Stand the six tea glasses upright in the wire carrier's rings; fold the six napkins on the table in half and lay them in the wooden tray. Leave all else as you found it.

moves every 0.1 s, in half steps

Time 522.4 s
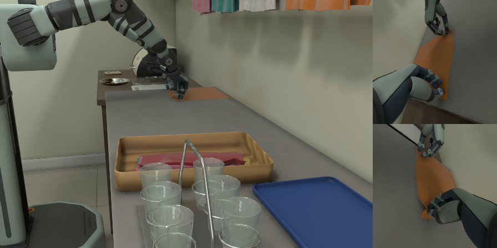C517 R491582617500600500554499584000t514537602i519547604m505545603r492534551e444486555 L479582668500600500416500555008t513471604i520451605m505451605r492466556e401493685

Rt499496501r500500498
Rt499496501i500501500m500501501r500501499
Rr500501501 Lt499500501i501500500
Rt500497501i501501500r500500502
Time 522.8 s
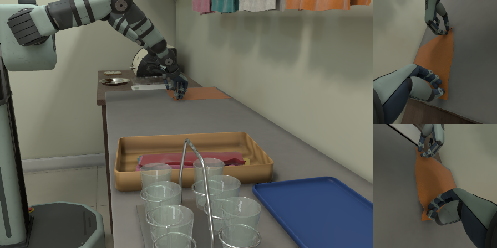C517 R491582617501600500554499584001t513533603i519547604m505546604r492535550e444486555 L479582668500600500416500555008t513471605i520451605m505451605r492466556e401493685

R495504497m500501501r500499502 L494504499
R491504495r500499502 L490506497
R483506494i500501501r500500502 L486504496t500501500i499500500
R476506493t500498501m500501500 L477504495t501502500
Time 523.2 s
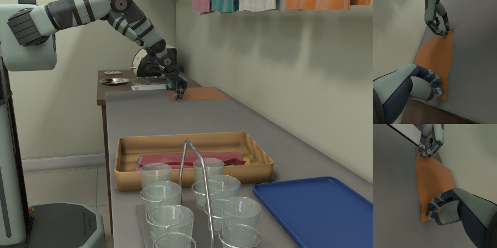C517 R490582617501600501555499584003t513532603i520548605m505547605r492534553e443485555 L478582668500600500416500555005t511469604i520451605m505451605r492466556e401492686

R470504491t500498501 L471504494t502503500
R462504489r500500501 L465502493t503504500
R461504488 L461504491502500501500
R461504488499500502500 L461504491t502503501
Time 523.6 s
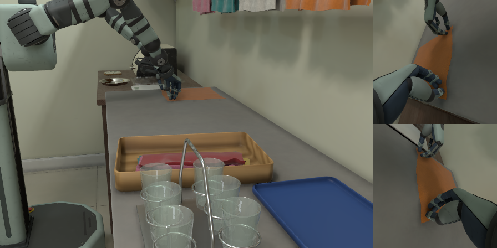C517 R483581615501600501555499584005t513531604i520549605m505548605r492534554e443482553 L471582666500600500416500555008t513471604i520450605m505450605r492466556e398489688

R461504488 L461504491
R461504488 L460504492i501500500
R462504489 L460504492
R462504489 L460504492
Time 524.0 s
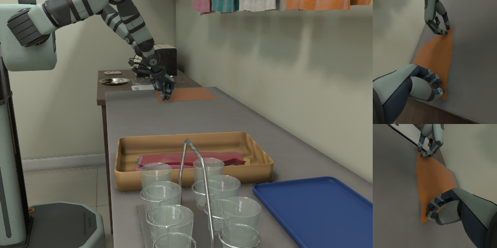C517 R476581613501600501555499584005t513531604i520549605m505548605r492534554e442479552 L464582664500600500416500555008t513471604i520450606m505450605r492466556e394486691

R461504488 L461504491
R461504488 L461504491t501503501
R460504489 L460504492
R461504491r500500501 L460504492i499500499
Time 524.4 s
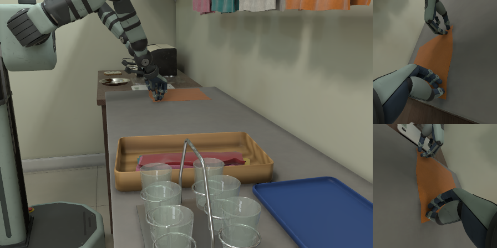C517 R468581611501600501555499584005t513531604i520549605m505548605r492534554e441476551 L457582662500600500416500555007t513470604i520450606m505450605r492466556e391484693

R462504489499500502500 L460504492
R461504488 L461504491
R460504489 L461504491t501504501i500500501
R460502489 L460504492
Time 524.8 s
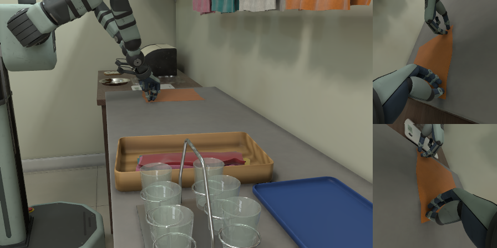C517 R461581609500600501555499584005t513531604i520549605m505548605r492534555e440474550 L450582661500600500416500555007t512470604i520450605m505450605r492466556e387482695

R460502489 L459504491
R462502489 L459504491
R462502489 L461504491t501504501
R462504489 L461504491
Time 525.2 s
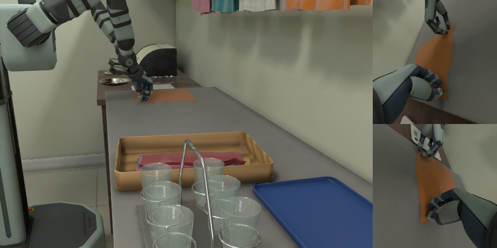C517 R454581608500600500555500584005t513531604i520549605m505548605r492534555e439472550 L442582659500600500416500555007t512471604i520450606m505450605r492466556e384480697

R461502491 L460504492t501504501
R460502489 L460504492i501500499
R461502491 L460504492t501505501
R462502489 L461504491
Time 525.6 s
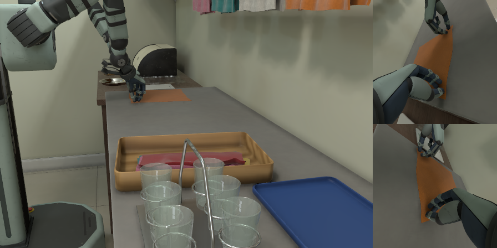C517 R446581606500600500555500584005t513531604i520549606m505548605r492534555e438471551 L435582657500600500416500555007t512470604i520451605m505450605r492466556e380479699

R462502489499500502500 L461504491
R462502489 L460504492502500501500i499500501
R464502490 L462504493
R467502492 L467504492t502505501
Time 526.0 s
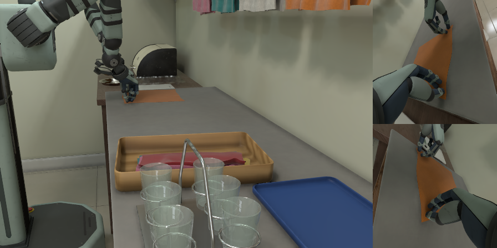C517 R439581604500600500555500583005t513531604i520550606m505548605r492534555e437470552 L428582655500600501416500555008t513471605i520450606m505450605r492466556e377479701

R474502493 L474504493
R481504493 L479504496
R487504494 L485504498
hold
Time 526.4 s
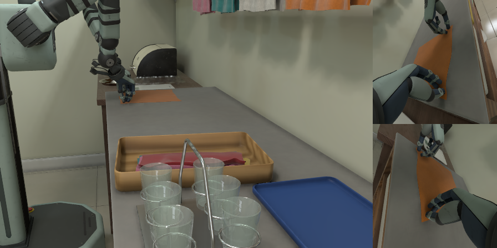C517 R437581603500600500555500583005t513531604i520550606m505548605r492534555e437470553 L425582655500600501416500555009t513472605i520450606m505450605r492466556e375479702

Li501500499
hold
Lt500503500
hold
R495498497t500498500i500500499m500501500 L496498500t500508501i500496501m500496500
R495490497t500494501i500504500m500506501 L496488500t500512501i499492501m500491500
R498476499t500489500i500509500m500511500 L497474498t500516500i499490500m500488499
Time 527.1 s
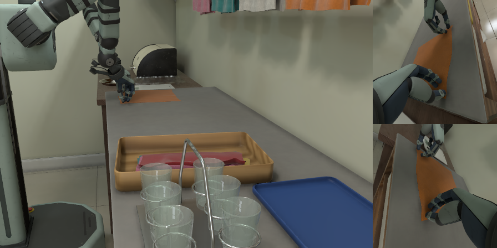C517 R436581603499600500555501584008t513529604i520550605m505549605r492534555e436469553 L425581655500600501416499555018t513478605i520447606m505446605r492466556e374478702

R502464501500498500500t500489500i500510500m500511500 L498460496500502500500t500507500m500492500
R515464509500490500500i500507500 L500460493500506500500t500500499i500496500m500497500
R535472524500480500500 L501468487500514500500
R553480532500474500500 L502480485500518500500
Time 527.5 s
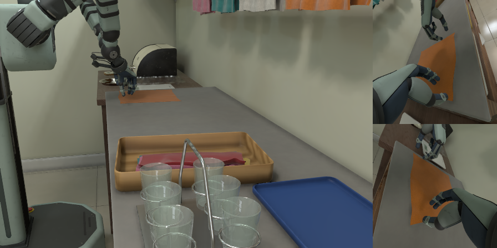C517 R438574605499600500551501586028t513519604i520560605m505560605r492534555e433464549 L425574654500600500418500557032t513484604i520440605m505439605r492466556e371472700

R558488535500470500500 L503486483500520500500
R557490537500470500500 L501490482500520500500
R557490537500470500500 L500490481500520500500
R554492538500470500500 L499492478500522500500
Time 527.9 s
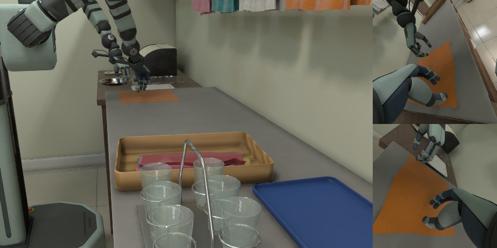C517 R453572614499600499528501596030t513518604i520560605m505560605r492534555e436467549 L425571650500600500429500570031t513483604i520439605m505439605r492466556e373471698

R553492539500470500500 L501492475500522500500
R552496541500472500500 L503494472500526500500
R551498540502474501500 L502498466500528500500
R543500540502474501500 L502500462500530500500
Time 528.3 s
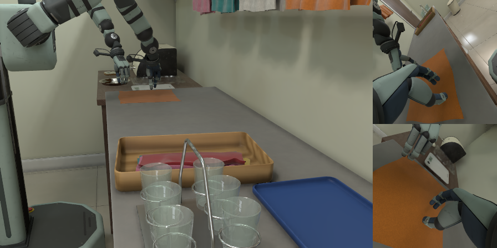C517 R464571623499600499507501600030t513518604i520560605m505560605r492534555e439474554 L426570644500600500443500582031t513483604i520439605m505439605r492466556e377470695

R539502540501478498500 L503502460500530500500
R537504539501480498500 L504504458500530500500
R535504538500480500500 L503504457500532500500
R530504535500482500500 L502502462500530500500
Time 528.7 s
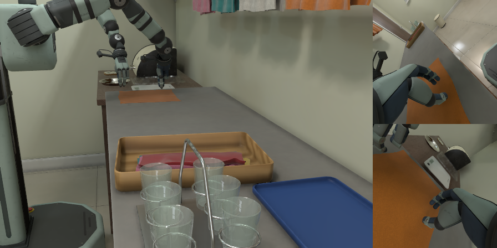C517 R473572632499600499490501600030t513518604i520560605m505560605r492534555e441484562 L428571636500600500464500593031t513483604i520439605m505439605r492466556e385470689

R526502530500484500500 L502502466500524500500
R520500524500488500500 L501502472498518499500
R514500516503490499500 L500502481500514500500
R508500510503494499500 L500500488500508500500
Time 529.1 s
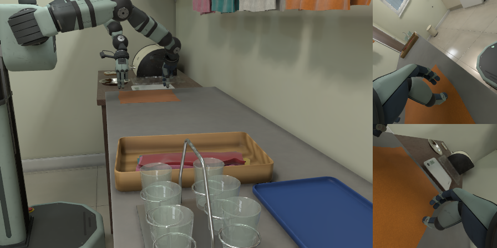C517 R478572638499600499480501598030t513518604i520560605m505560605r492534555e442493567 L428572630500600500478500598031t513483604i520439605m505439605r492466556e390471685

hold
hold
L498498499500500500500
hold
R498502499 L498502499
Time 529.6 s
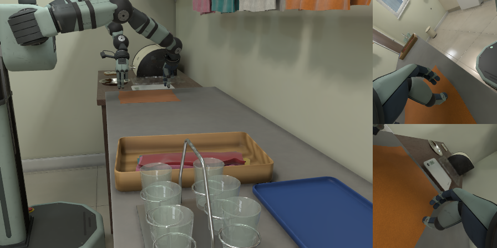C517 R478572639499600500479500598030t513518604i520560605m505560605r492534555e442494567 L429572630500600500480500598031t513483604i520439605m505439605r492466556e391471685

R500506500 L500508500
R500512500 L502516504500502500500
R502518501 L504520505
R501522503501502498500 L504524505
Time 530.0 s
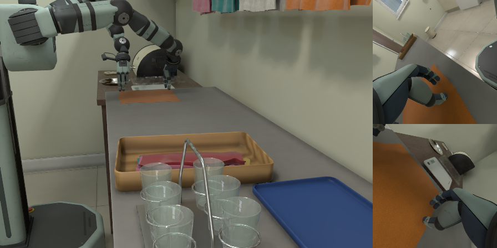C517 R479575639499600500479500598030t513518604i520560605m505560605r492534555e442497568 L429575631499600500480500598031t513483604i520439605m505439605r492466556e393473685

R502522504 L504526505
R502520501 L504522505501502498500
R500516500500502500500 L502516504
R500508500 L501510503
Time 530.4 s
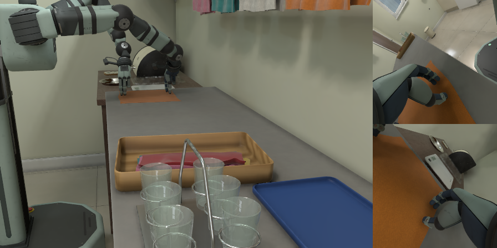C517 R480580640500600500481500598030t513518604i520560605m505560605r492534555e442501569 L430580632500600500482500598031t513483604i520439605m505439605r492466556e395476685

hold
hold
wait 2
L499500497
R498502496 L499502497
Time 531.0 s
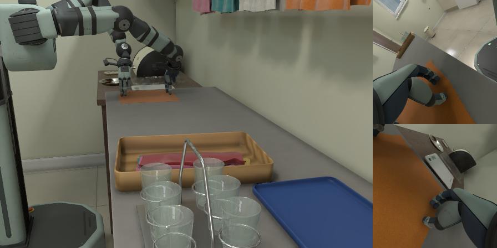C517 R480580640500600500481500598030t513518604i520560605m505560605r492534555e442501570 L430581632500600500481500598031t513483604i520439605m505439605r492466556e395477685

R498504496 L498506499
R498506496 L498506499
R498506499 L498506499
R497506498 L499506497
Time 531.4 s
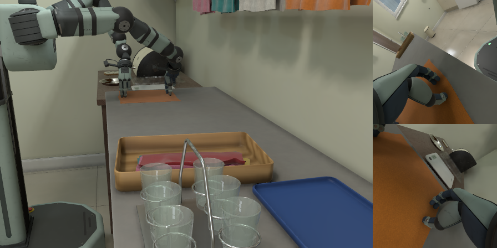C517 R480581640500600500481500598030t513518604i520560605m505560605r492534555e442502570 L430582632500600500481500598031t513483604i520439605m505439605r492466556e396478685

R497508498 L498508499
Ri500501500 L498510499
Rm500501500
Ri500502500 L497508501t500497500i500501500m500501500r500500499
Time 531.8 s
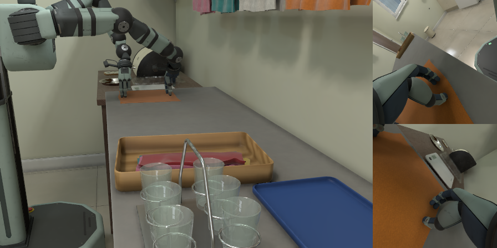C517 R480582640500600500481500598030t512518604i520560605m505560605r492534555e442503570 L430582632500600500481500598031t513484604i520441605m505440605r492466556e396478684

R497510498 L497506501t500491499i500504499m500504499r500500498
Rt500501500m500501501 Lt501486498i500506499m500506499r500500497
Ri500502501
Lt501492499r500500498
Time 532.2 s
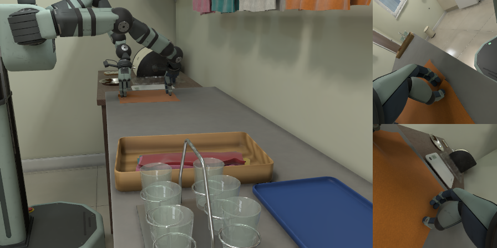C517 R480582640500600500481500598030t512517604i520560605m505560605r492534555e442503570 L430582632500600500481500598015t514472603i520445604m505445604r492466553e396478684

Rt501501500m500502501 Lt500499500r500500498
Lt499503501r500500498
Ri500503501 Lt499504501i500501501m500500501r500500498
Rt500503500i500498500m500497500 Lt499500500i500502500m500501500r500499499
R497508498t500505500i500495500m500495500 L499506502t500495499i500505500m500504499r500499499
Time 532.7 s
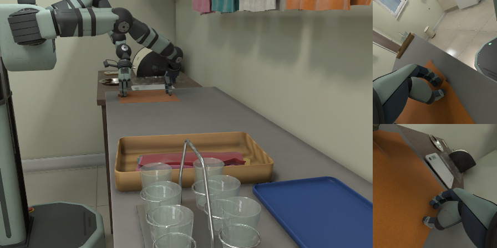C517 R480581640500600501481499598029t513518604i520559605m505559605r492534555e442503570 L430582632500600500482500598014t513473603i520446605m505446604r492466550e396478684

Ri500495500 L498508503t501490497i499507498m500506498r500499498
R498508496t500505500i500494500m500495500 L498508503
Rt500505500i500494500m500495500 Lm500503499r500499498
Rt500504500i500499500m500495500 Li500505500m500502500
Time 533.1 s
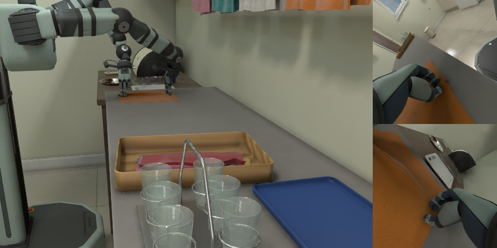C517 R480581641500600501481499598018t513524605i520557606m505553605r492534555e442503570 L430583632500600500482500598001t514464601i519451603m505451603r492465548e396479684

Rt500504500m500495500 Lr500499499
Rt500504500m500495500 Lt500498500i500504500m500502500
Rt500505500m500495500 Lt500497500i499504499m500502500
Rt500505500m500495500 Li499505499m500503500r500500499
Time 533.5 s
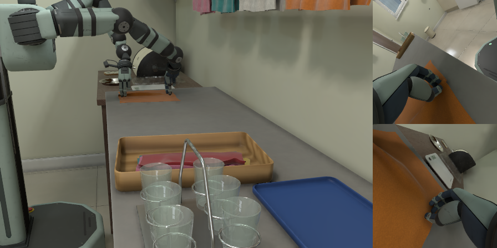C517 R480581640500600501481499598012t513528605i520558606m505547605r492534555e442503570 L430582631500600500482500598000t514464601i519452604m505452603r492464547e396479684

Rt500505500m500495500 Lt500496499m500503499
Rt500506500m500494500 Lm500504499
Rt500507499m500494499 Lt500495499i500506499
Rt500507499m500494499 Li500506498
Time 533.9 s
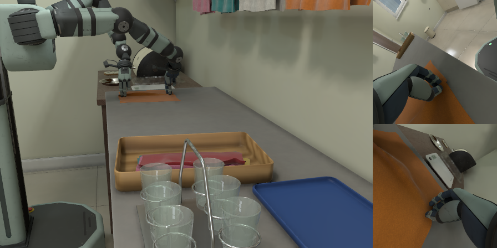C517 R480581640500600500481500598005t513531605i520557606m505541605r492534555e442503570 L431582631500600500482500598000t514464602i519453605m505453604r492464547e396478684

Rt500507498i500495499m500497499 Lt500494498m499504498
Rt501512496i499492498m499496498r500500498 Lt500493498i499506498m499505498
R496508500t501517493i499490497m499494496
Rr500500498
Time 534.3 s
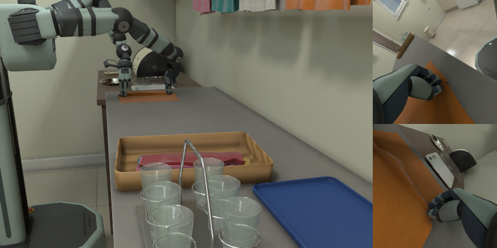C517 R480582640500600500481500598000t514539603i519549604m505538604r492534553e442503570 L431582631500600500482500598000t514464602i520453605m505454604r492464547e396478684

Rr500500498 Li499507498
Rr500500498
R497504498t499508497r500500498 L496506502
R497506498r500500498 Lt500493497m500505498
Rr500500498 L495508504
R497508498498500499500r500500498
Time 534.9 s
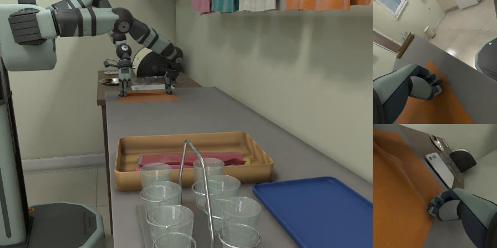C517 R480582640500600500481500598000t515541602i520548603m506537603r492534550e442503570 L431582632500600500481500598000t514464602i520453605m505455604r492464547e396478684

Ri499498500r500500498
Rr500501498
hold
hold
Rr500501499
L496510502
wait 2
R498504499 L497504505
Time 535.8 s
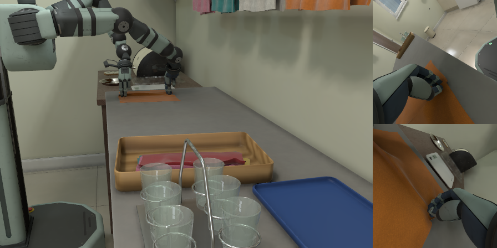C517 R480582640501600500481500598000t515541603i519548604m505536603r492536547e442503570 L431582631500600500481500598000t514464602i520454605m505455604r492464547e396478684

R498500499 L497500505
R498492499 L496494502
R497484498i500497499 L496486500
R497478498m499497499 L497480498
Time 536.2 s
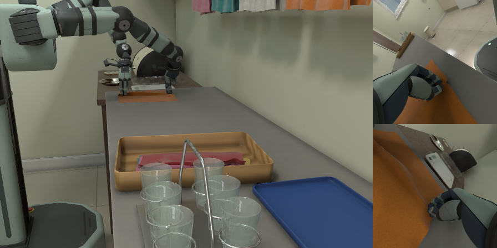C517 R480581640500600499481501598000t515541602i519549604m505536603r492536547e442501570 L430581632500600500481500598000t514464602i520454605m505456604r492464547e395477684

R497478498502500501500 L497478498
R498484496t499508496 L498484499
R498488496 L499488497
Rm500500499
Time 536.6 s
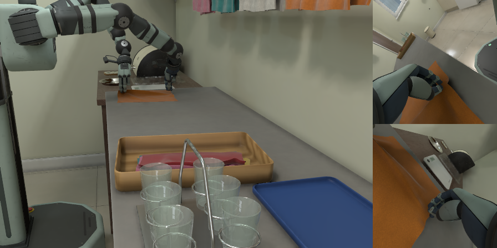C517 R480577640500600500481500598000t515542602i520549604m505535603r492536547e442499569 L430578632500600500481500598000t514464602i520454605m505456604r492464547e394474684

L498498499
Rt498500500i499500500m500504501r499501499
Rt498497502i500501501r500500501
Rt498497501r500499502
Rr500499503
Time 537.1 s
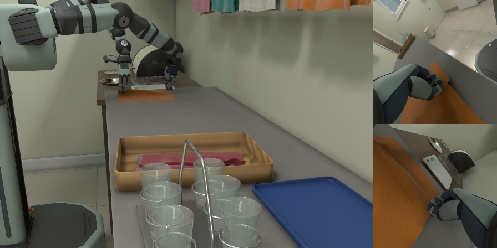C517 R480577640500600500481500598000t514541603i520551605m504537603r492536547e442499569 L430577632500600500481500598000t514464602i520454605m505456604r492464547e394474684

Rr500499503
Rm501502501 L498500499
hold
hold
hold
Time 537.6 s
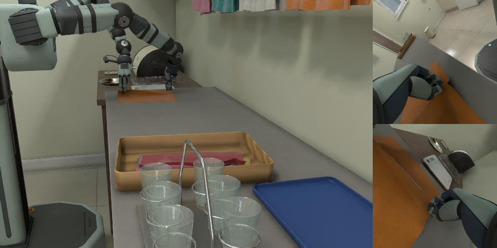C517 R480577640500600500481500598000t515540603i520551605m505538603r492535550e442499569 L430577632500600500481500598000t514464602i520454605m505456604r492464547e394474684

hold
Rt498493502i500503500m501508503r500499502
Rt498483502i500509500m501513502r500499504
R497498498502500501500t498480502i500512500m502524503r500499504
Rt498480501i500510500m500517501r500500503
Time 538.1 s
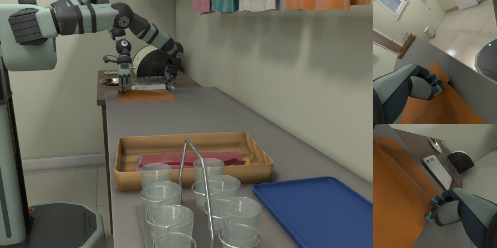C517 R480577640499600501481499598020t513525605i520560605m507555606r492534554e442499569 L430577632500600500481500598000t514464602i520454605m505456604r492464547e394474684

Rm499513500r500500502
hold
R499498497503500499500t500497500
hold
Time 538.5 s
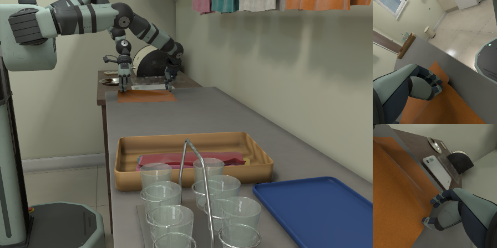C517 R480577640499600502481498598035t513516605i520564605m505563605r492534556e442499569 L430577632500600500481500598000t514464602i520454605m505456604r492464547e394474684

hold
hold
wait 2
R495502497
R491506495
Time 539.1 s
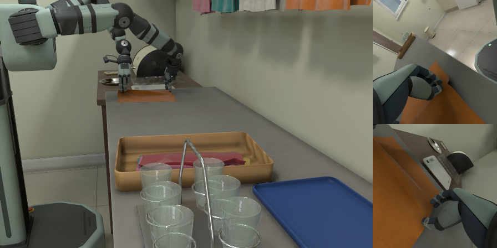C517 R480577640499600502481498598036t512515605i520564605m505563605r492534556e442499568 L430577632500600500481500598000t514464602i520454605m505456604r492464547e394474684

R490510494
R489512495
R489512495
R490508497
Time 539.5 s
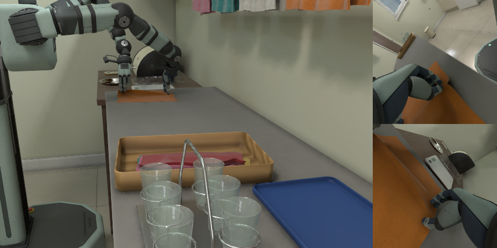C517 R478580639499600502481498598036t512515605i520564605m505563605r492534556e442499568 L430577632500600500481500598000t514464602i520454605m505456604r492464547e394474684

hold
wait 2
R497500498
R497504498
R497506498
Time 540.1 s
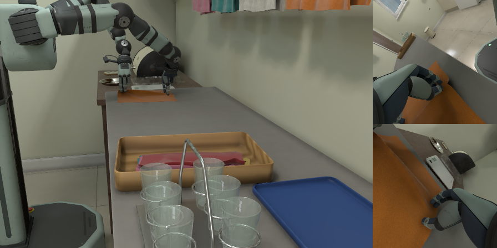C517 R477581639499600502481498598036t512515605i520564605m505563605r492534556e442499568 L430577632500600500481500598000t514464602i520454605m505456604r492464547e394474684

R498506499
R499506497
R498508496
hold
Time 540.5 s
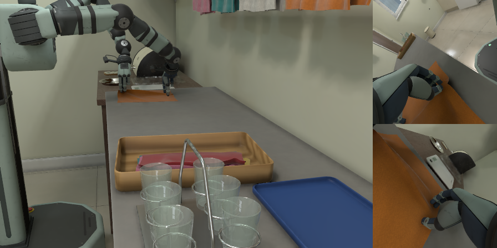C517 R478581639500600502481498598036t513515605i520564605m505564605r492534556e442500568 L430577632500600500481500598000t514464602i520454605m505456604r492464547e394474684

hold
R497510498
hold
R498508496t499500500
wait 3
Rt499504500i500496500m500496500
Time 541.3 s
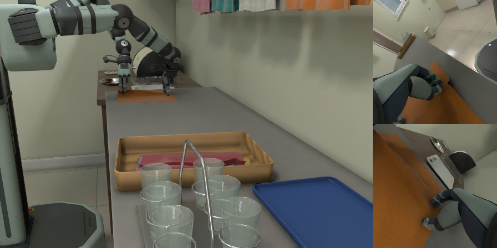C517 R478581640500600502481498598036t513515605i520564605m505563605r492534556e442500568 L430577632500600500481500598000t514464602i520454605m505456604r492464547e394474684

R498508496497500501500t499505500i500495500m500495500
Ri500495500m500495500
Rt500505500i500495500m500495500
Rt500505500i500495500m500495500
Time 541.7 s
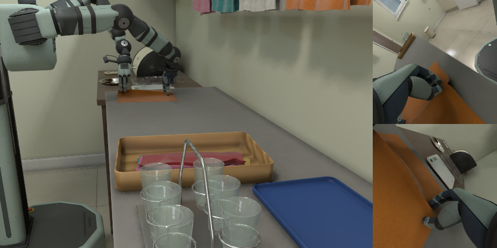C517 R478581640500600501481499598029t513517605i520559606m505559605r492534556e442500569 L430577632500600500481500598000t514464602i520454605m505456604r492464547e394474684

Rt500505500i500494500m500495500
Rt500506500i500494500m500495500
Rt500506500i500493500m500495500
Rt500506500i499498499m500495500
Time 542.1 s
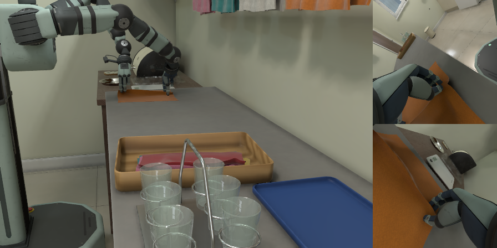C517 R478581640500600501481499598019t513523605i521556606m505553605r492534556e442500569 L430577632500600500481500598000t514464602i520454605m505456604r492464547e394474684

Rt500506500m500495500
Rt500506500m500495500
Rt500506500m500494500
R497508498t500506499m500494499
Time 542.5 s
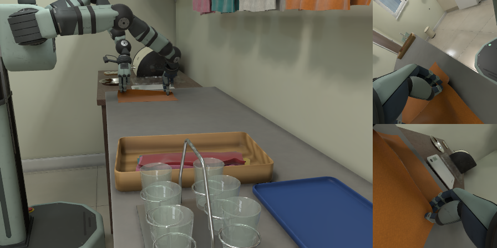C517 R478581639500600501481499598010t513528605i520555605m505547606r492534556e442500569 L430577632500600500481500598000t514464602i520454605m505456604r492464547e394474684

Rt500507499m500494499
R497508498t500502499m500494500
Rt500502499m500495500
Rt500506498i500499500m500500499
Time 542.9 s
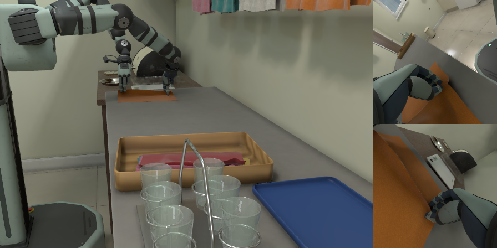C517 R478581639500600500481500598007t512528605i520555605m506541606r492534556e442500569 L430577632500600500481500598000t514464602i520454605m505456604r492464547e394474684

Rt501512497i500497499m499498498r500500499
R497506498t501518495i500494499m499496497r500500497
Rt502517494i499494498m499495497
hold
Rt501515494r500500498
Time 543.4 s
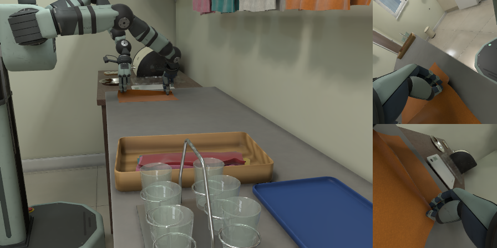C517 R478582639500600500481500598000t513533604i519551604m504542605r492534552e442500569 L430577632500600500481500598000t514464602i520454605m505456604r492464547e394474684

Rm500493497r500500498
Rr500500498
R497498498r500500498 L498494499
R497492498r500500498 L498488499
R497480498500502500500r500501498 L498480499
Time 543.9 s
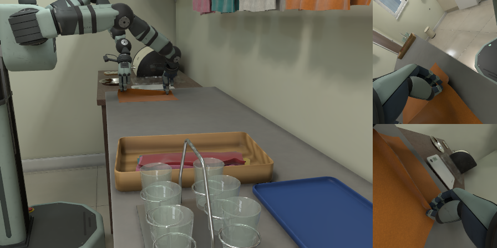C517 R478581639499600500481500598000t514534604i519551604m506542605r492534549e442499569 L430576632500600500481500598000t514464602i520454605m505456604r492464547e393474684

R498470496r500501498 L498472499
R498458496 L497464498
R497454498r500501499 L497460498
R498450499r500501499 L498458499
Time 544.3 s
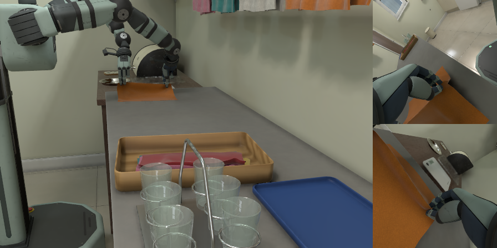C517 R478573639500600500482500598000t514534604i519551604m506542605r492535548e441493568 L430569632500600500481500598000t514464602i520454605m505456604r492464547e389469685

R498450499 L498458499
R499450497 L499456497
R498450496 L499456497
R498450496 L498458499
